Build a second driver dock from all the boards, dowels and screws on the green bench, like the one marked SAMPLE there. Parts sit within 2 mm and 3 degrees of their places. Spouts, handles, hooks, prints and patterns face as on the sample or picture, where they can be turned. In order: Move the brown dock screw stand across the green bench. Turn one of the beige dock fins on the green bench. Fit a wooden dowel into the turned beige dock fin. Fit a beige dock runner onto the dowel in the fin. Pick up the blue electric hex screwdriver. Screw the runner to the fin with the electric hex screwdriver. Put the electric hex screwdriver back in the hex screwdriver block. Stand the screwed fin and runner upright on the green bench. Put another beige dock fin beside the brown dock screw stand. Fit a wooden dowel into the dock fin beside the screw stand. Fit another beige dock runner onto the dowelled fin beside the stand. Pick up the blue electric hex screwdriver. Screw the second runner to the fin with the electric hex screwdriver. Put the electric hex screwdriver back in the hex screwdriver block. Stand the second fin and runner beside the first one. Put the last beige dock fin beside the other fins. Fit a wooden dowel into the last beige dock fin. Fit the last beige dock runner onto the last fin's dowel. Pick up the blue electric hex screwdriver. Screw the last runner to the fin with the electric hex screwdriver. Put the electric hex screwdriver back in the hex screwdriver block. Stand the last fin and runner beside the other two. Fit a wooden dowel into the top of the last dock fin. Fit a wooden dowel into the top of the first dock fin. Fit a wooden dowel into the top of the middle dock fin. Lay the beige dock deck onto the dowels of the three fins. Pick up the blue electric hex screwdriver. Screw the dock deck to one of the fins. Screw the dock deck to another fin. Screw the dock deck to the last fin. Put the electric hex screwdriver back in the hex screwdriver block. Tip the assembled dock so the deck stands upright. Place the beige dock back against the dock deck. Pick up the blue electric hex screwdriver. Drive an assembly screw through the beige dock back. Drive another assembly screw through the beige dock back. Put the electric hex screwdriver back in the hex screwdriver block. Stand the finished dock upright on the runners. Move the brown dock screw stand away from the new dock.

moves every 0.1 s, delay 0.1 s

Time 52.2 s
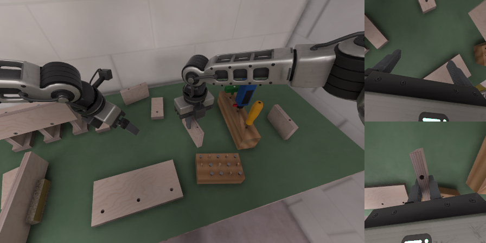C550 R508608338500600500588500548017e570532307 L450597330517594529586500449110e383519279 E500550

R507499497500481500500
R507503497500480500500
R507506498500480500500
R506509497500481500500
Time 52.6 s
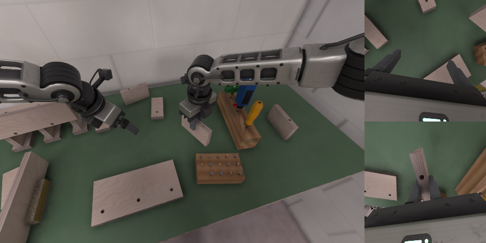C550 R511609336500600500570500571017e573533307 L450597330517594529586500449110e383519279 E500550

R504510498500481500500
R503511499500481500500
R502511499500481500500
R502512499500481500500
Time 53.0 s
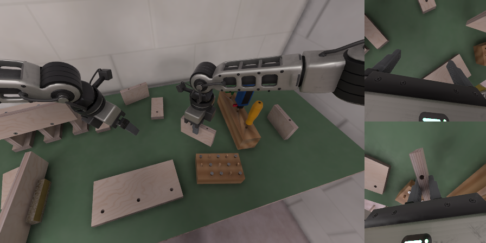C550 R512613336499600500547500588017e574535306 L450597330517594529586500449110e383519279 E500550

R501512500500482500500
R500514500500486500500
R500516500500490500500
R500515500500494500500
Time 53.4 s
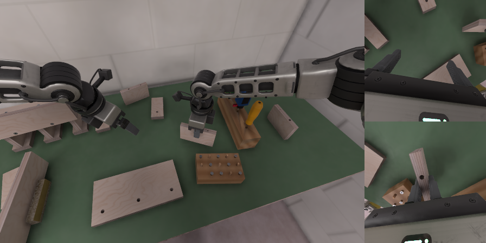C550 R513620336500600500527501596017e573538306 L450597330517594529586500449110e383519279 E500550

R500512500
R500508500
R500504500
hold
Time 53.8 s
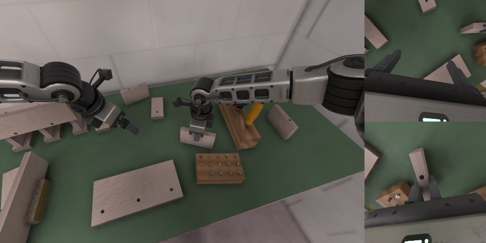C550 R513623336500600500525500597017e572540306 L450597330517594529586500449110e383519279 E500550

hold
R500501500500500500521 L508502498501502499460
L518505494502505498460
L533509489503509497460
